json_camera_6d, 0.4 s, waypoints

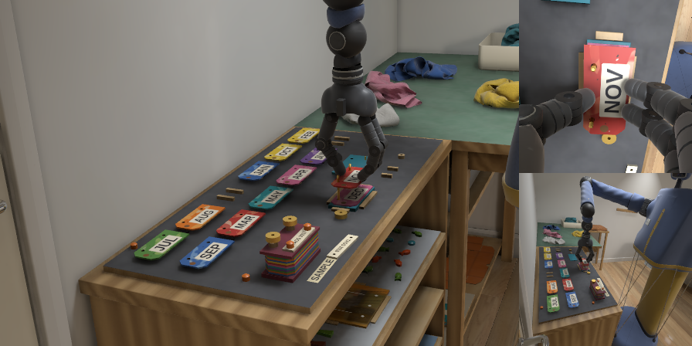R 185 -12 1502, 7 94 35, 89 9 -44, 30, tips 0 -23 177, 15 29 179, -15 29 179. Base. Camera 617, -6 -93 -36
{"arm": {"position": [0.185, -0.012, 1.502], "rotation": [0.444, -0.342, 0.829, 0.893, 0.091, -0.441], "gripper": 0.030, "thumb": [0.000, -0.023, 0.177], "index": [0.015, 0.029, 0.179], "middle": [-0.015, 0.029, 0.179]}, "base": [0.000, 0.000, 0.000]}

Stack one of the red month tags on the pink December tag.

{"arm": {"position": [0.186, -0.002, 1.505], "rotation": [0.450, -0.343, 0.825, 0.890, 0.093, -0.447], "gripper": 0.015, "thumb": [0.000, -0.012, 0.173], "index": [0.015, 0.020, 0.176], "middle": [-0.015, 0.020, 0.176]}, "base": [0.000, 0.001, 0.000]}
